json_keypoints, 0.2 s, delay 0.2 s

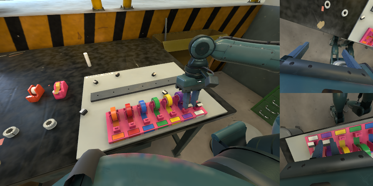R 282 -310 93, -26 2 -97, 8 100 0, 24. L 289 336 312, 0 0 -100, 0 -100 0, 110. Base. Head -22 45. Camera 105 -30 418, 66 -26 -70, -37 -93 0
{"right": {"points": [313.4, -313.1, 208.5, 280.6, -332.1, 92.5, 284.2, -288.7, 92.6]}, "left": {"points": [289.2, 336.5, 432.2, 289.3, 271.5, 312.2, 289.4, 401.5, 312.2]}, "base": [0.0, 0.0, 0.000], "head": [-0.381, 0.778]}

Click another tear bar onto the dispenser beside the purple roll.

{"right": {"points": [313.2, -311.9, 195.4, 282.2, -319.6, 79.3, 283.9, -299.6, 79.3]}, "left": {"points": [289.3, 336.5, 432.2, 289.4, 271.5, 312.2, 289.5, 401.5, 312.2]}, "base": [-0.1, -0.1, 0.000]}
